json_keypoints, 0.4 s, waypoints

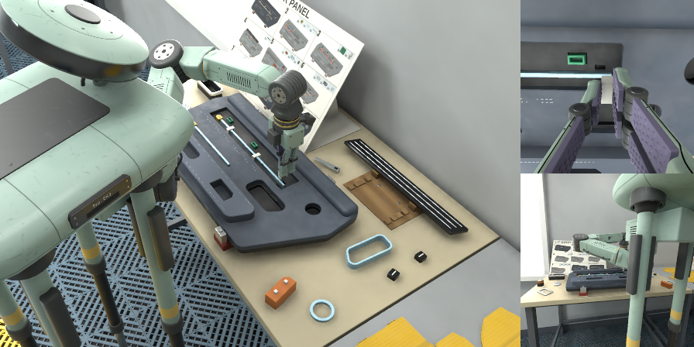R 542 -151 931, 0 -1 -100, -32 -95 1, 11. Base. Camera -319 -746 1903, 57 45 -69, 62 -78 0
{"arm": {"points": [542.2, -149.9, 1050.6, 547.0, -136.0, 930.5, 537.2, -165.6, 930.7]}, "base": [0.0, 0.0, 0.000]}

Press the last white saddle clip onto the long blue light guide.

{"arm": {"points": [545.3, -141.4, 1022.7, 548.2, -132.5, 902.7, 541.9, -151.5, 902.8]}, "base": [0.0, 0.1, 0.000]}
